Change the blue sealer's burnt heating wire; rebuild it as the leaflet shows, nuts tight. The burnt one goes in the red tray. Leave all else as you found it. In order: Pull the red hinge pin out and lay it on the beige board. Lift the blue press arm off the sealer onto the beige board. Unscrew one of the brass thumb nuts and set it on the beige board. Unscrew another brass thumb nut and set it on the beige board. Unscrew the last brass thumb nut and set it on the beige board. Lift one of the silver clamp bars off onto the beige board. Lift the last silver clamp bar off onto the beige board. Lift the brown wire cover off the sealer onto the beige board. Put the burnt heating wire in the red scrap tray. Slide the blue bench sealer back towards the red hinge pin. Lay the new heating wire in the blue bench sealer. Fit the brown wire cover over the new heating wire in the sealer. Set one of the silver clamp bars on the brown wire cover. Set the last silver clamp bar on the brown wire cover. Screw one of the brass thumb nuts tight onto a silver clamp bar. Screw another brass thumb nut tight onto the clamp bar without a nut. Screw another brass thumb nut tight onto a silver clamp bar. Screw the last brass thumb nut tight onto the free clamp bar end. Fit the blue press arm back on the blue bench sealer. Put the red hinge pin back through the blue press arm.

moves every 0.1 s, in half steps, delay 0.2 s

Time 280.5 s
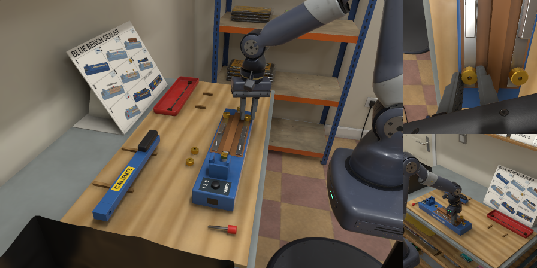C533 R537618459500600501401500517021e595505430

R502498498500616500500
R502498498500618500500
R502498498500618500500
R502498498500618500500
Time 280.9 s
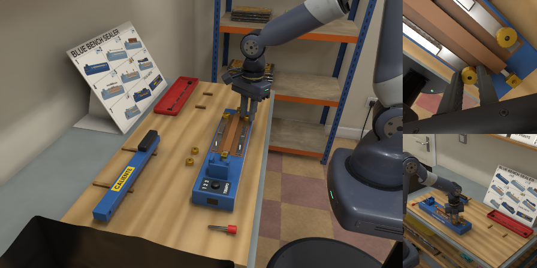C533 R537618459500600500451500587021e595505430

R502498500500610500500
R502498500500568500500
R500498500500524500500
hold
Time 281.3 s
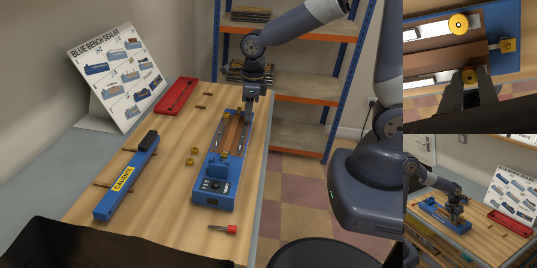C533 R537618459500600500523500597021e595505430

hold
hold
hold
R502498500500500500510
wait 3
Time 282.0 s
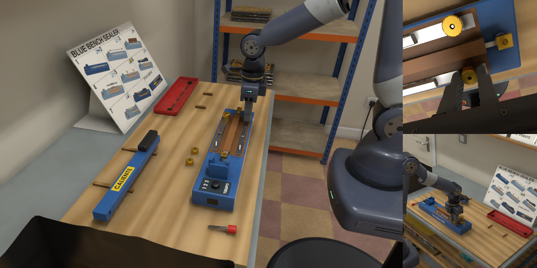C533 R537618459500600500525500597027e595505430

R500496500500476500500
R500492500500434500500
R502492500500406500500
R502496500500398500500
